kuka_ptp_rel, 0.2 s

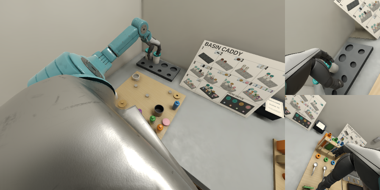R joints 26 57 0 124 53 -91 27, 461 -371 201, 1 0 -100, 100 0 1, 96, tips 15 -12 123, 21 106 124, 4 106 125. L joints 27 56 4 89 54 -75 0, 515 521 141, 0 1 -100, -100 -5 0, 66, tips 15 -6 124, 21 -87 126, 4 -87 126. Torso joints 314. Base. Camera 106 59 538, 32 47 -82, 83 -56 0

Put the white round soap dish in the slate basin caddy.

L: PTP_REL {A1 -0.86, A2 0.13, A3 0.31, A4 1.40, A5 1.12, A6 -0.32, A7 -0.84}
L: GRIP(66.1)
